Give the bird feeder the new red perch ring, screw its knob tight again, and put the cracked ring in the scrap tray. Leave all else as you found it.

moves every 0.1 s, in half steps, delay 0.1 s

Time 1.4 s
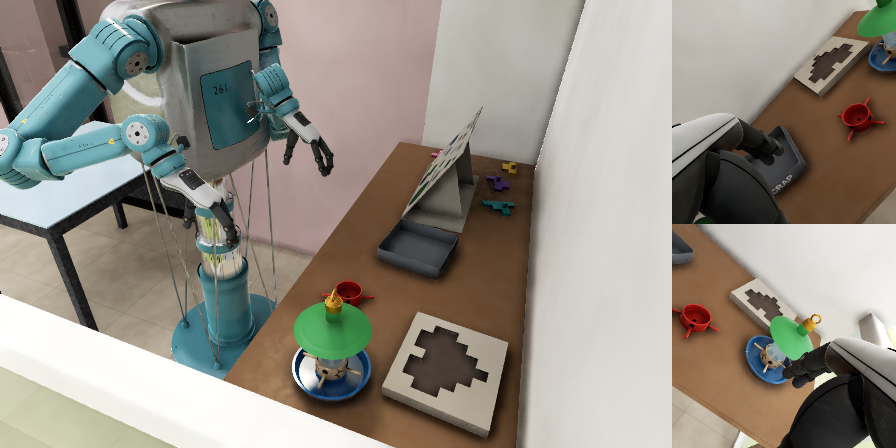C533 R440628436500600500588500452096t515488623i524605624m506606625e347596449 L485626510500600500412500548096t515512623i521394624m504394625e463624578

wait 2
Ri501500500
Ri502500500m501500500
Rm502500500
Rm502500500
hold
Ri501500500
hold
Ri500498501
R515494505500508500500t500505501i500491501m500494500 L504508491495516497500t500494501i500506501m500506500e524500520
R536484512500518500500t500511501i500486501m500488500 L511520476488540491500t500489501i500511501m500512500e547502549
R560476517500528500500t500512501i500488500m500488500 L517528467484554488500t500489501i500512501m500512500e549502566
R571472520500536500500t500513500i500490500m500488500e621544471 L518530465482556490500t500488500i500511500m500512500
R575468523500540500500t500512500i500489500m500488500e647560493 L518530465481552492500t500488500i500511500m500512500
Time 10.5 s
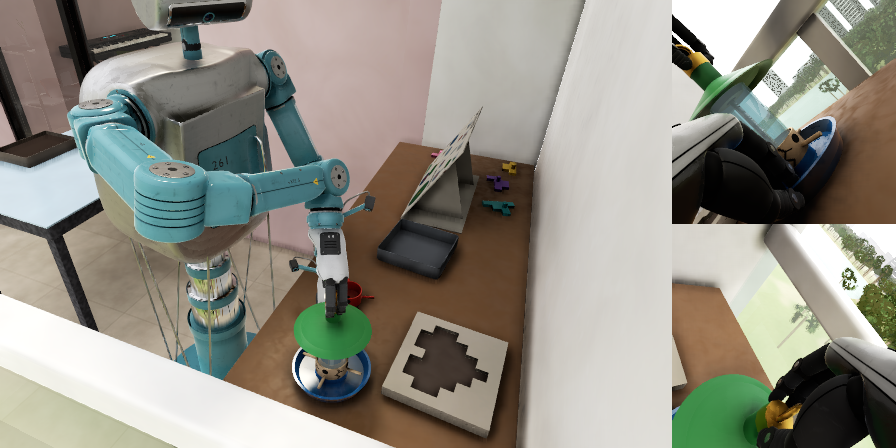C533 R503640400500600500507500400022t516529624i524566625m506567625e446577380 L501684419505587450491550586000t516458624i521444625m505444625e489644534

R498500500500460500500t504538483i497482493m499479491 Lt507457470i497533480
R500500500500444500500
R500500500500436500500t501537483i498482494m500481492
R500500500500432498500e448484468
R502500502500430498500t495537483i498481494m500484493
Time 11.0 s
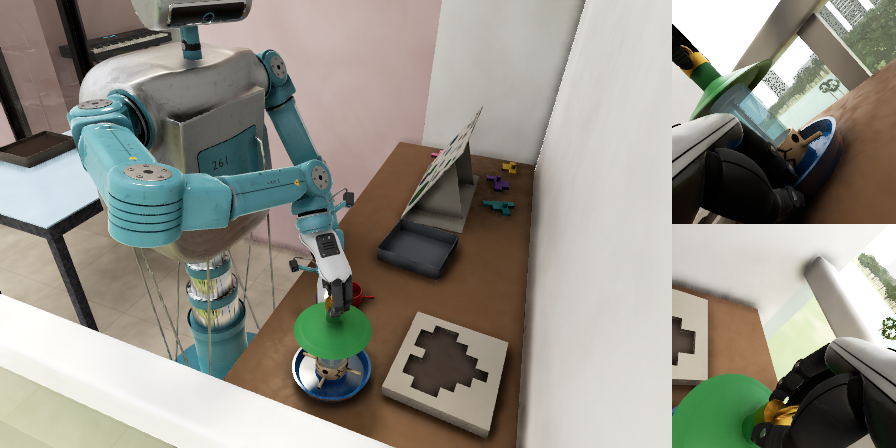C533 R503640400499600500543500410020t523530624i523566625m505563624e439575375 L501684419505587450491550586000t516458623i521445625m505445625e489644534

R499500504500432500500t491537483i497480493
R499500504502432500500t487535484
R498500502502430500500t486532485m501486493
R496500501500430500500t484529487i498481494m501487494e449492483
R496500501500432500500t485527488i498482494
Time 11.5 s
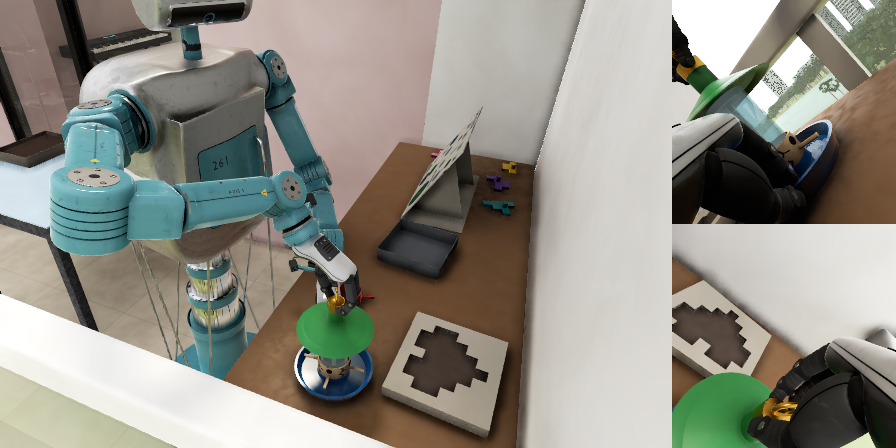C533 R503640400500600500587500450018t525532624i523567626m505563625e425574368 L501684419505587450491550586000t517458624i521445625m505446624e489645534

R496502501502430502500t491527489i498484495
R494504499502426502500t497527489i498486495
R495504495502426502500t501528489i498488496m500481492
R497504495502430502500
R497504495502442500500t503531487i498487495m500479491
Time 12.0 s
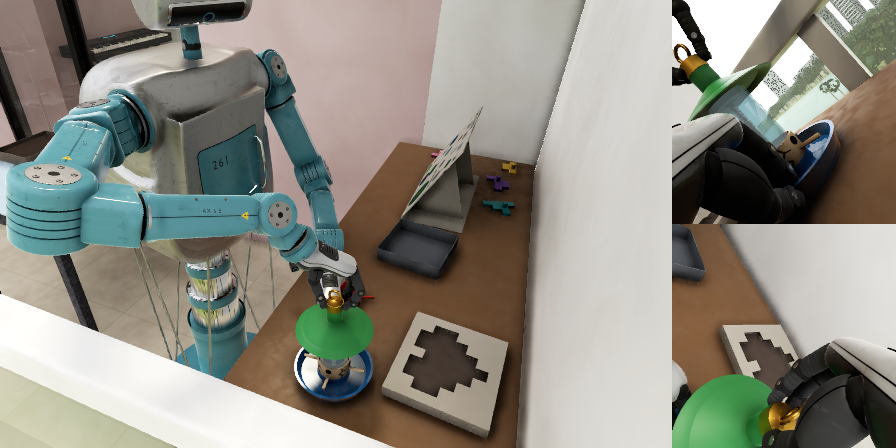C533 R503640400500600499598500520021t511530624i524564625m505568626e416571365 L501684419505586450491550586000t517458624i521445625m505445624e489644534

R498502498502466500500t504533486i498486495m500478491
Rt504534485i498485495m500478490e502496500
Rt505534485
R497502497i497486495
Rt505533486i496487495m498479491
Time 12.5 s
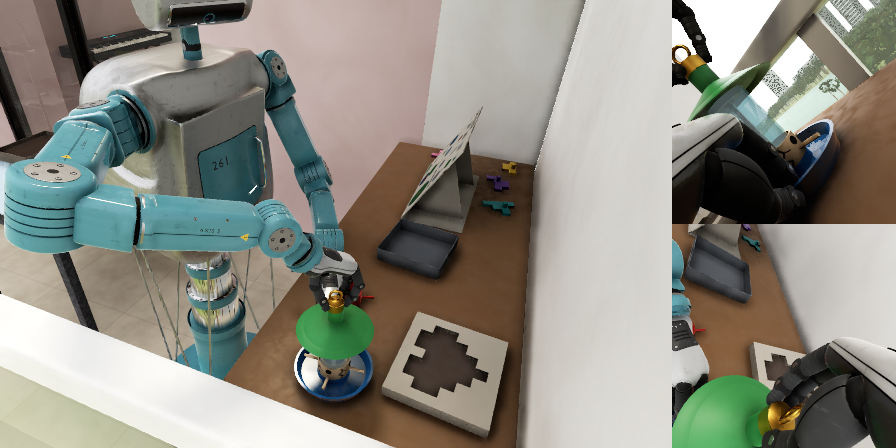C533 R503640400501600500592499540020t511530624i525563625m508568626e417571365 L501684419505587450491550586000t517458624i521445625m505445624e489645534

R497502497500494502500t505529489i497489496m498482493
R497502497499468504500t505526491i497490497m498484494
R497502497499446504500t505523492i498491497m498485494
R497502497500438502500t504521493i498492497m499486495 Lt505457470m500515492
R497502497500434502500t502520493
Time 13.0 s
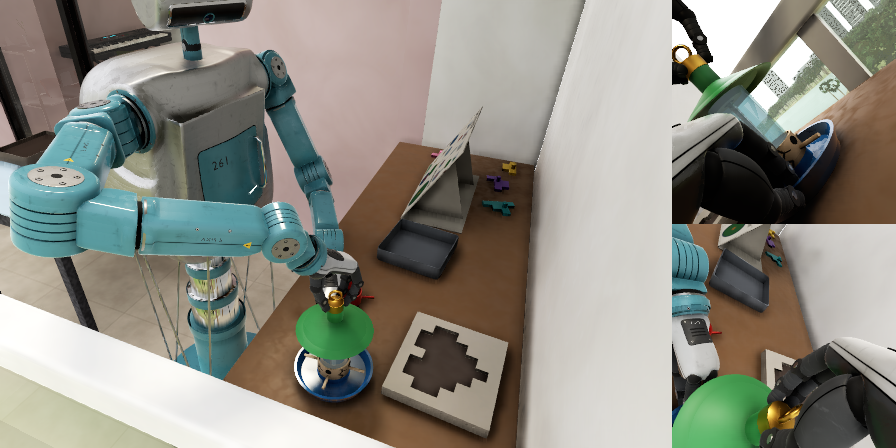C533 R503640400500600499581500558021t513530624i524565625m507568626e418573366 L501684419505587450491550586000t517458624i521445625m505445624e489645534

R497502497502426502500t501518494
R498502500502418502500i498491498e561522522
R498502498500410502500t501517495
R498502498500402502500
R500502498500396502500i498492498e596508556
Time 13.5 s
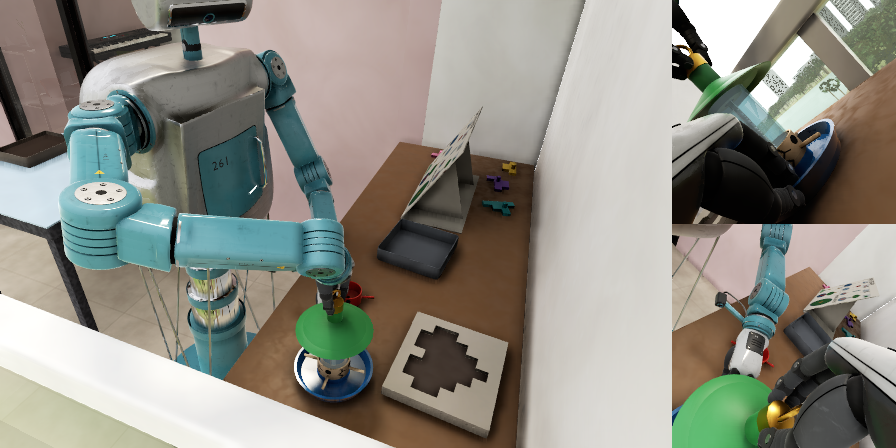C533 R503640399501600500516500599022t514529624i524565625m506568625e435581372 L501684419505587450491550586000t517458623i521444625m507445625e489645534

R500502498500394502500
R500502498498394502500 L500502502500502500500
R502502500498394502500t502518495
R502502500498394502500i499493498e567492570
R502502500498394500500
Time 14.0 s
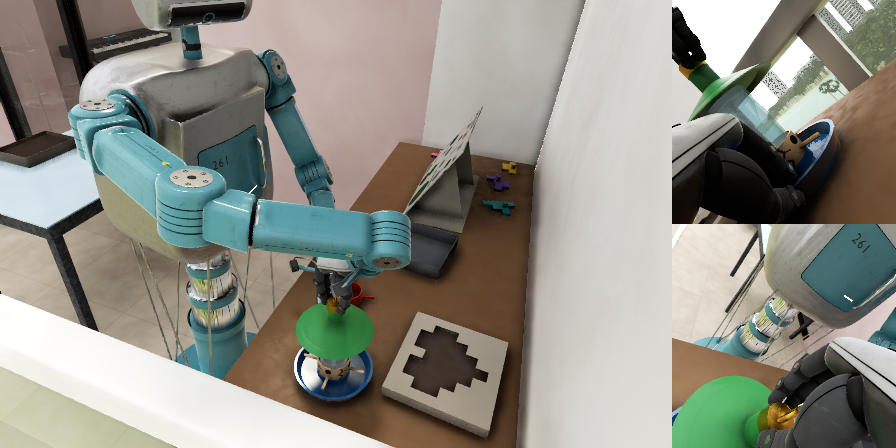C533 R504640399500600501428500570022t514528624i523564625m506567625e457581390 L501684419505586450492550586000t517458623i521444625m507445625e489644534

R502500498498392500500
R502500498498406500500t501513497i499496499m500492498e517484524
R502500500500444502500t500503500i500499500m500498500
R500502500t500499500i500501500m500501500
R497502503500498500500t500499500i500501500m500501500
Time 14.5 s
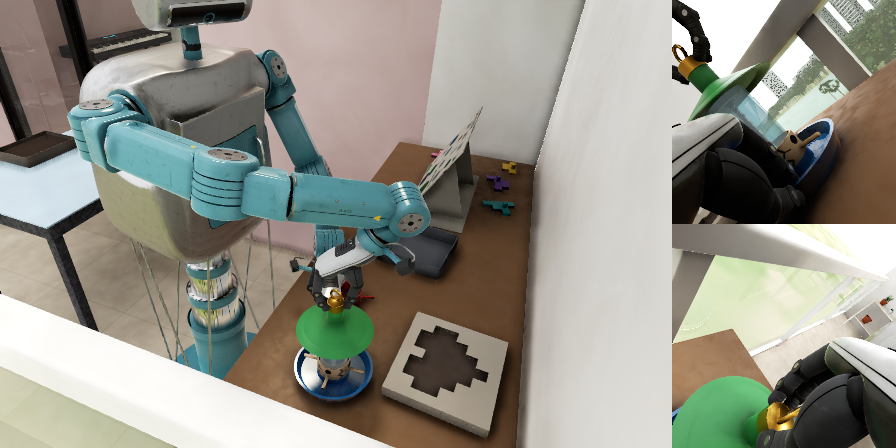C533 R504640399500600500400500504024t514527625i523565625m506567626e462578396 L501684419505586450492550586000t517458623i521444625m507445625e489644534

R497502505500516498500t500499500i500502500m500502500
R497500505500560498500t500499500i500503500m500503500
R497502503500600500500t500494499i500507500m500507499e481514473
R500500500500618500500t500493499i500507500
R500500500500620500500t501494499m500503500
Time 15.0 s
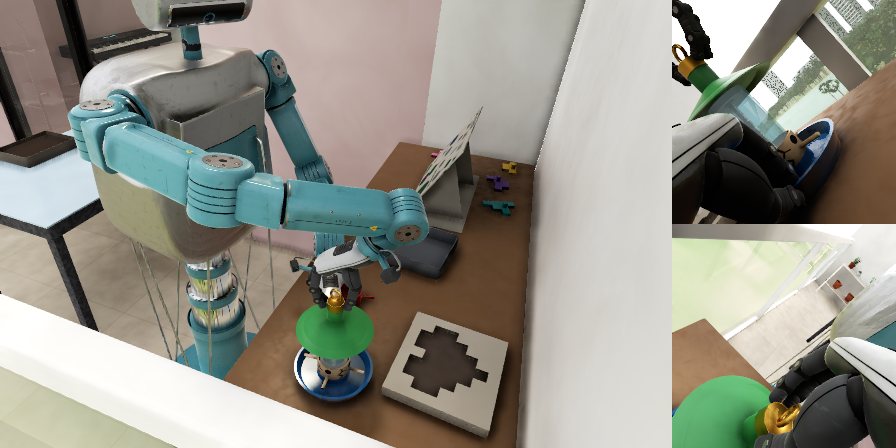C533 R503640400500600500414501551035t514521625i523570625m507573625e457581390 L501684419505586450492550586000t517458623i521444625m507445625e489645534

R500500500502622500500t501498500e426502426 Lm498516491
R500498500502622498500t500501500
R500496500502622498500 Lm499515492
R500498500502622498500t500501500e392488433 Lt507457470i497533480m503514493
R500498500502622498500
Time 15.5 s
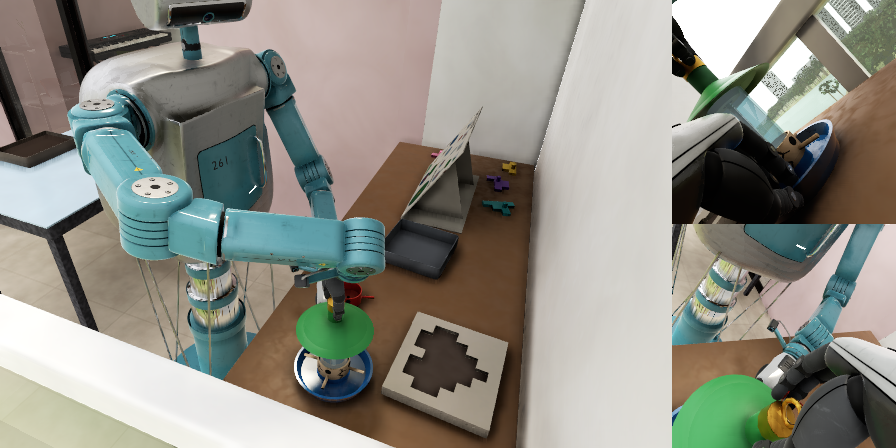C533 R503640400500600499506501600040t515519624i523574625m507574625e434580372 L501684419505586450492550586000t515458623i521445625m504445625e489644534

R500498500502616498500 Lm500515492
R500498502502596498500e436466476
R502498502500580498500
R502498502500572498500e476448497
R500496502500568498500e485456501
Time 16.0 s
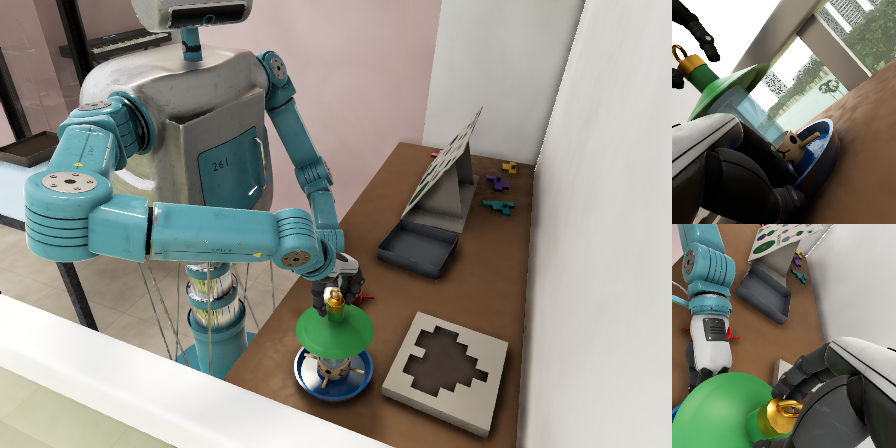C533 R504640399499600499582502557040t515519624i523574625m507574625e419570366 L501684419505586450492550586000t516458623i521445625m506445625e489645534

R497498503502566498500e484490497
R499502504502566498500e491518496 L500500500
R500500500500570500500
R502496498500580500500
R502500500500590498500
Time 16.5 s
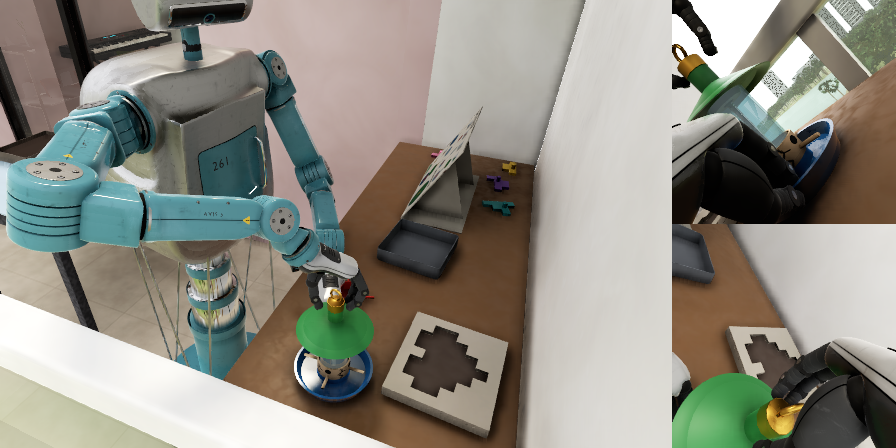C533 R503640400499600500600501506040t515519624i523574625m507574625e418570366 L501684419505587450492550586000t516458623i521445625m506445625e489644534

R502500498498602498500
R502500498498614500500
R502500500500620500500e595508541
R500500502500620500500 Lt506457471m499516491
R500500500500620502500e593512559
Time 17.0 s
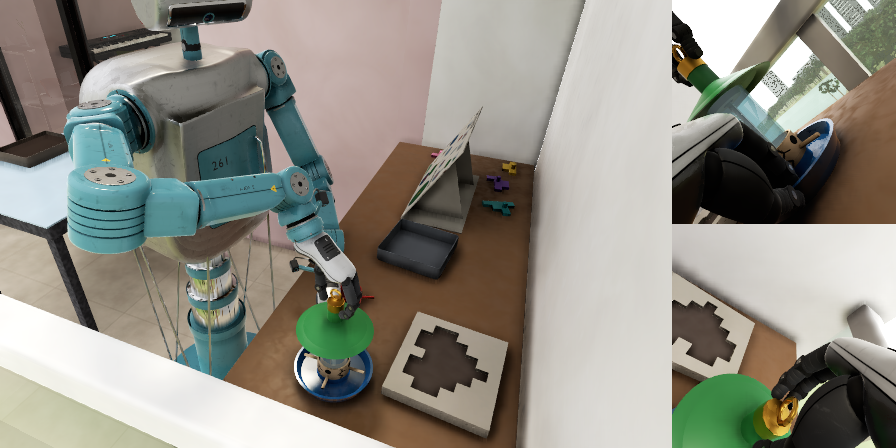C533 R504640400501600501555500416040t515519624i523574625m507574625e438575374 L501684419505586450492550586000t516458623i521445625m506445625e489645534

R500502502499622504500e588488566 Lm500515492
R500502502499622504500e582460573 Lm503513494
R500500502500622502500e572450575
R500498500500608502500e552464563 Lm502514493
R500496500500586500500m500499500e533480544 Lm500515492
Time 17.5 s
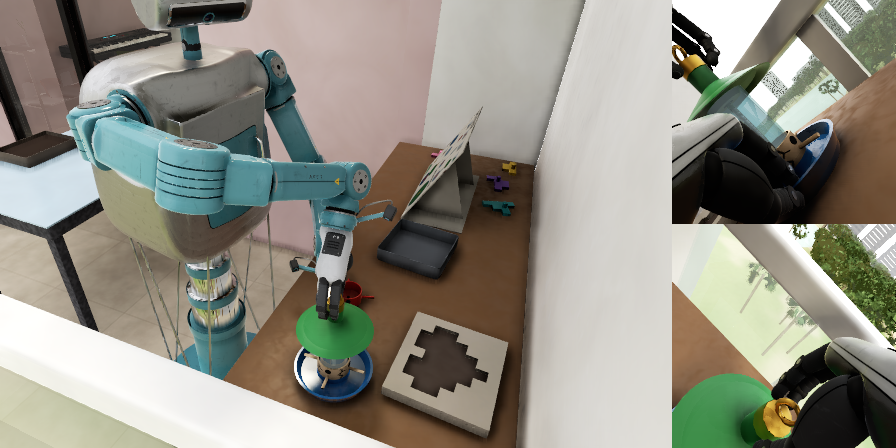C533 R503640400500600501460501408040t515519624i523574625m507574625e455569388 L501684419505586450492550586000t516458624i521445625m505445625e489644534

R500498500500554500500t500506500i500494500m500493500e521492527
Rt500512500i500488500m500488500
R502500500500504500500t500503500i500497500m500498500
Rt500504499i500500499m500500499
Rt501511497i500498499m500498498
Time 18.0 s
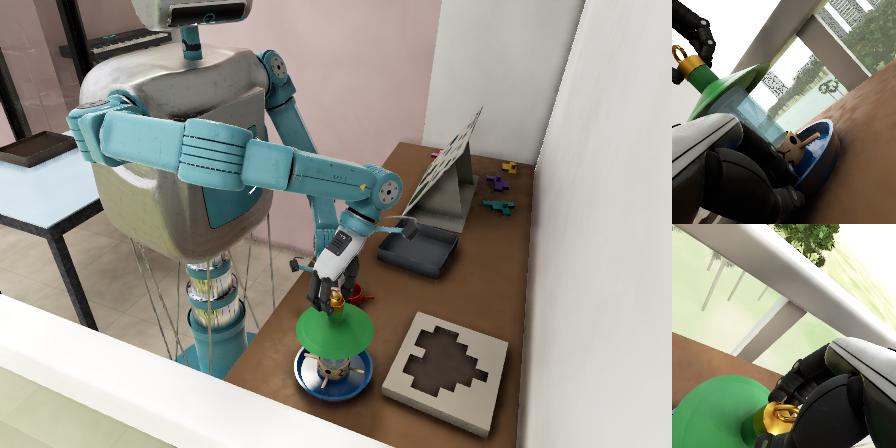C533 R504640400500600500425501433027t515524625i524566626m507566626e460567395 L501684419505586450492550586000t516458624i521445625m503445625e489644534

Rt502517495i499494498m499493497
hold
Rt501517496i499493498m500493498
Rt501516496
R498498500500484500500
R498498500500458500500
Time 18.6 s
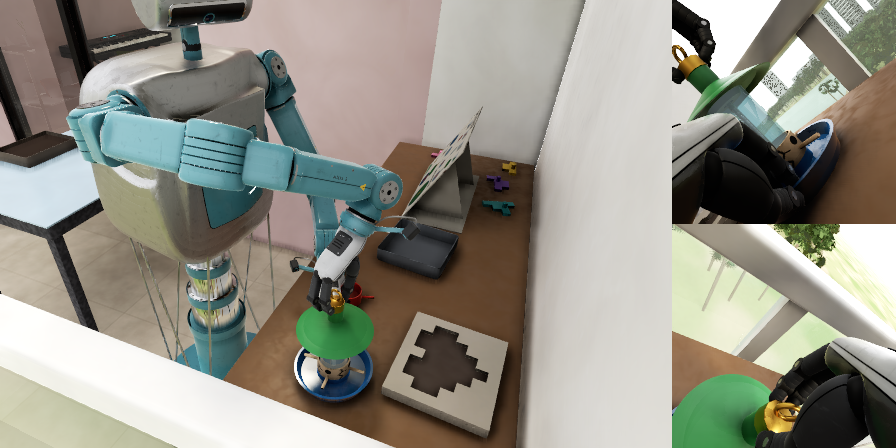C533 R504640400500600501426501432024t516527624i523566624m507565624e460566394 L501684419505586450492550586000t516458624i521445625m503445625e489644534

R498500498500426500500e480470481
R498498498498398500500
R498498498498382500500
R498498498500378500500e443466453 Lt505457471
R498498498500378502500
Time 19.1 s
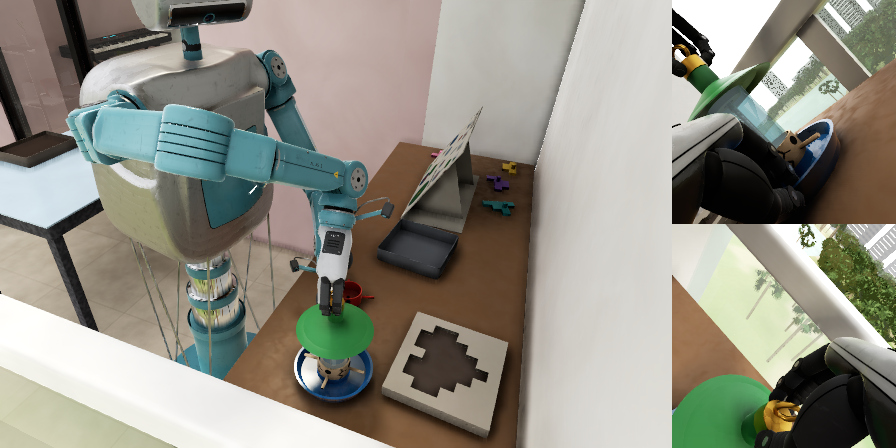C533 R504640400500600500498500400024t516527624i523566624m507565624e450558386 L501684419505586450492550586000t516458624i521445625m503445625e490645534

R498498500500378500500e416496434
R500498500502378500500e400520425
R498498500500378500500
R500498500500382498500t498516496e403534446
R500500500500390498500
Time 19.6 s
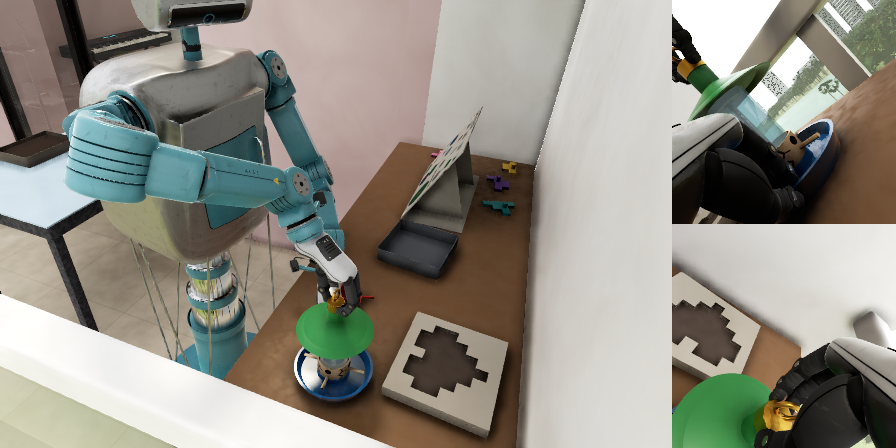C533 R504640400499600500582501443023t517527624i524566625m507566625e432560373 L501684419505586450492550586000t516458624i521445625m503445625e490645534

R498500500500404498500e444514477
R498500500500420500500e470506489
R500500500502430500500
R500498498502436498500e493520494
R500498498500438498500
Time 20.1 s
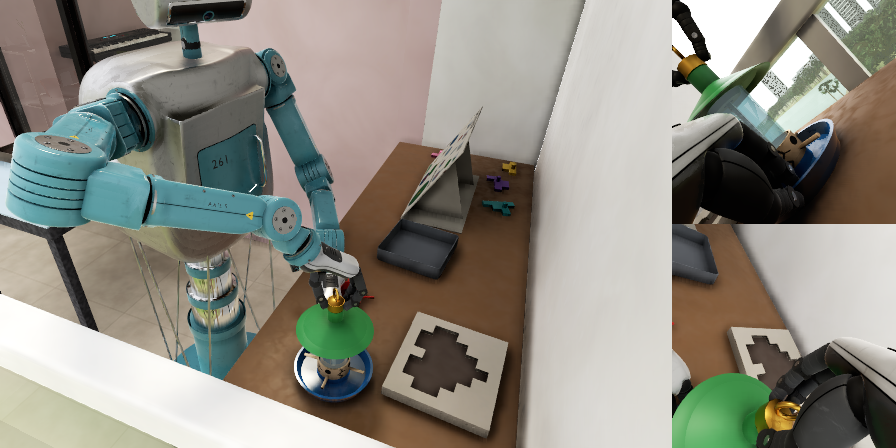C533 R504640400499600500598501521023t515528624i524567625m507567625e420563367 L501684419505586450492550586000t516458624i521445625m503445625e489643534

R500498500500438498500
R502498500500436500500
R502500500500430500500
R502500500500420500500
R500498500500410500500
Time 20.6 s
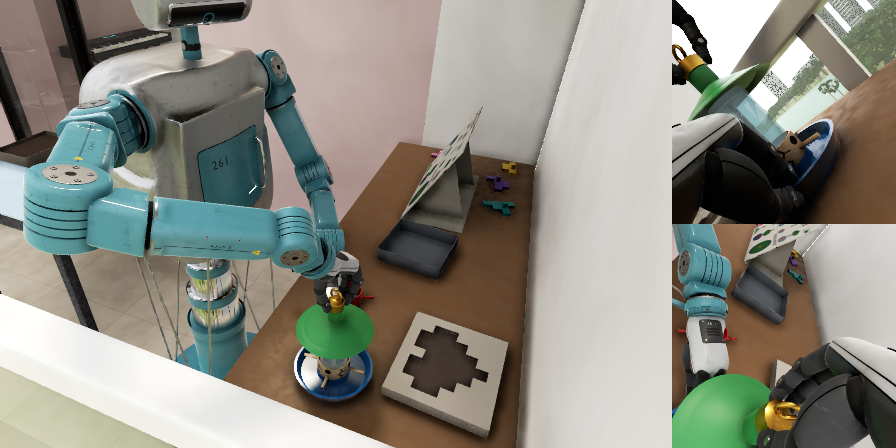C533 R504640400500600500565500576023t515528624i524567625m507567625e424575367 L501684419505586450492550586000t516458624i521445625m503445625e489644534

R500500500500398500500e581524534
R500500500500388500500
R500500502498382500500e603510564
R500500502498380500500e602500576
R500500502498378500500
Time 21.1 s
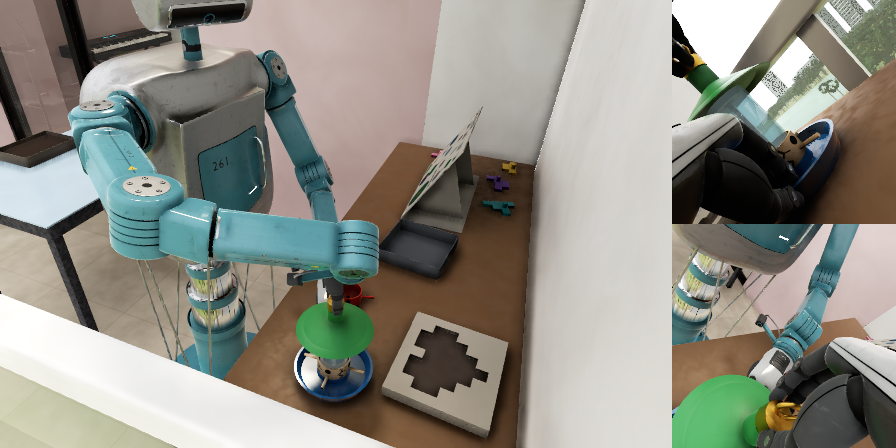C533 R504640400500600500484500599023t515528624i524566625m507567625e443580377 L501684419505587450492550586000t516458624i521445625m503445625e489645534

R500500502498378502500e580492583
R500500502496378501500
R500500500496378499500
R498500500498394500500t500509497i500496499m500495498
R498500500498440502500t500502500i500499500m500499500
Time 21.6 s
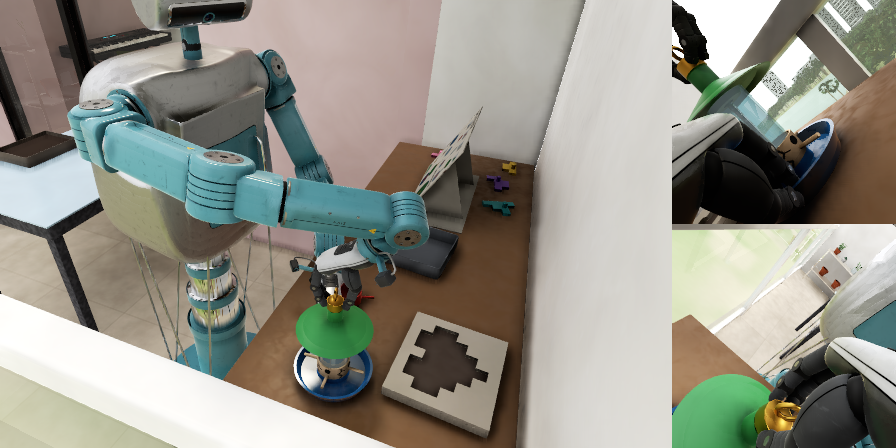C533 R504640400501600501402500521023t515528624i524566625m507566625e461578396 L501684419505586450492550586000t515458624i521445625m503445625e489644534

R500500498496498501500t499500500i500501500m500501500e503494505
R500500498496560499500t499499500i500502500m500502500e492502490
R500500498498602500500t499499500i500502500m500503500
R499502496500618500500t500498500i499502500m500503500
R499502496500620500500t500494500i500506500m500505500e443504432
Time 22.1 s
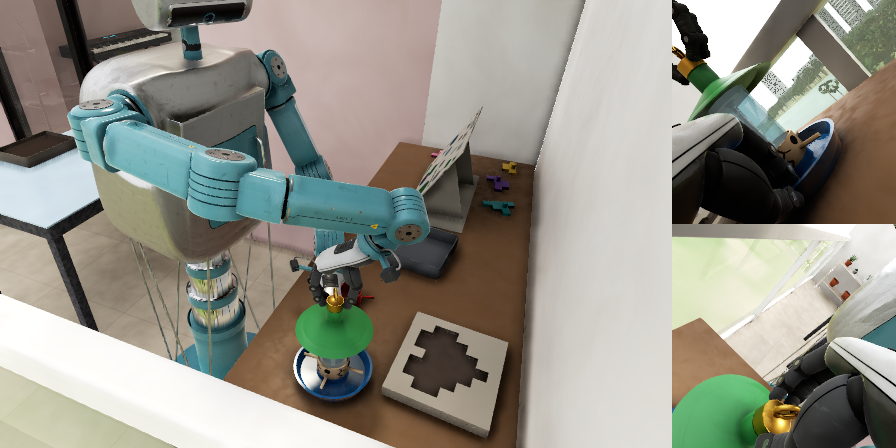C533 R504639400500600500415500552029t514525624i524568625m507569625e458580391 L501684419505586450492550586000t515458624i521445625m503445625e489644534

R501500496498622500500t501494499i500505500m500505500 Li497533479m502515491
R500500498500622500500t501496499e407488420
R498500498500622500500t500499500
R498498498500622498500
R500500498500622498500e395476446
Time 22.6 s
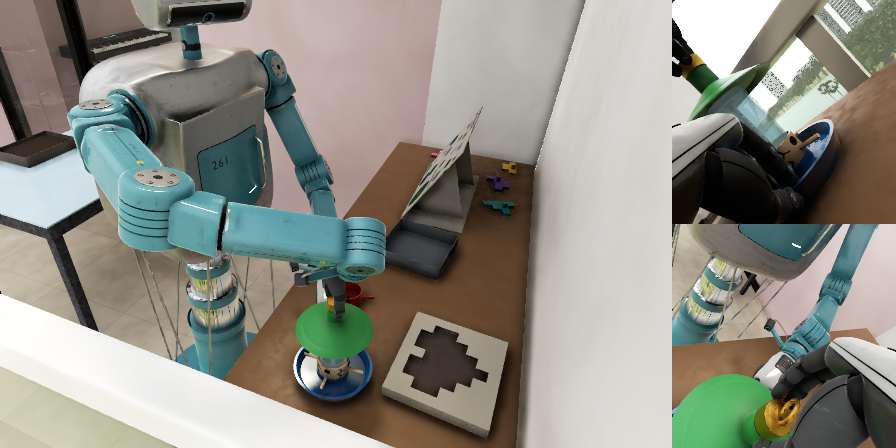C533 R504640400499600499508501600040t515519624i524574625m507574625e434577372 L501684419504586450492550586000t515459624i521445625m501445625e490644534

R500500500500614498500
R500500502502594498500 Lt505457472
R500498502501578496500e463454492
R500500500500570498500 Le498502500
R498498502500564498500
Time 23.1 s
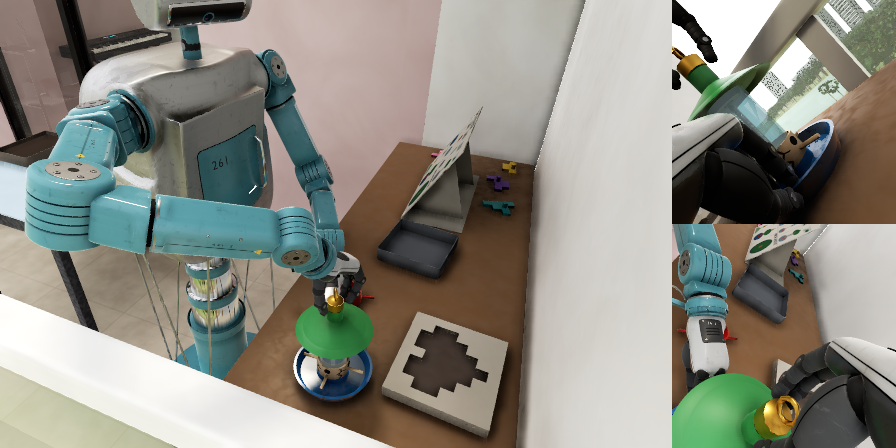C533 R504639400499600499582501557040t515519624i524574625m507574625e420566367 L501684419505587450492550586000t515459624i521445625m501445625e490644534

R498502502502558500500e493470503
R500498502502556500500e493502496
R500502502500558500500e492534492 Le500500500
R502500500498570500500e501544494
R502498498500586498500
